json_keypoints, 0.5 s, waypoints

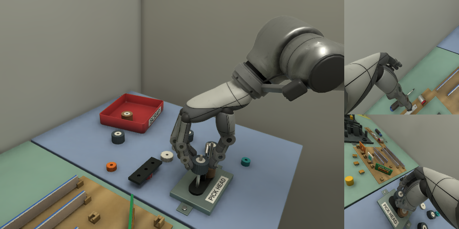R 505 -242 929, -6 9 -99, 80 60 0, 24, tips 15 30 134, 25 69 135, 6 70 135, -11 64 131. L 649 183 1101, 0 0 -100, -100 0 0, 104, tips 9 10 133, 25 -112 135, 6 -113 135, -11 -113 131. Base. Camera 302 77 1220, 58 -67 -48, -74 -67 5
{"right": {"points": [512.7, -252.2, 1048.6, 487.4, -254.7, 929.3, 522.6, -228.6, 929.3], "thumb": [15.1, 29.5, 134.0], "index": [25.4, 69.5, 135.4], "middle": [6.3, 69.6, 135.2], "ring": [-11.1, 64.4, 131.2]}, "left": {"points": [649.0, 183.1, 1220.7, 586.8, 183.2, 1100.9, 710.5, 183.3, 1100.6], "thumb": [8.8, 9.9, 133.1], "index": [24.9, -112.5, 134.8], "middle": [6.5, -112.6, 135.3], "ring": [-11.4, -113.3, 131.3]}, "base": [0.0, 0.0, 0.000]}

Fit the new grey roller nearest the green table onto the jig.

{"right": {"points": [511.5, -252.1, 1009.9, 492.4, -250.2, 890.6, 515.5, -233.0, 890.6], "thumb": [15.1, 40.7, 131.1], "index": [23.9, 61.2, 133.7], "middle": [6.2, 67.1, 134.1]}, "left": {"points": [649.3, 183.1, 1220.6, 587.1, 183.1, 1100.7, 710.8, 183.2, 1100.4]}, "base": [0.1, 0.0, 0.000]}
